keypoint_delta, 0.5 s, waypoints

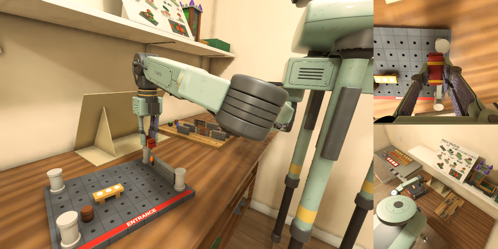R -122 229 563, 0 100 0, 73 0 68, 25. Base. Camera 355, 2 28 96, 100 -6 0

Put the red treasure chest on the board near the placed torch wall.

R467510441516500516480501481 B500500500
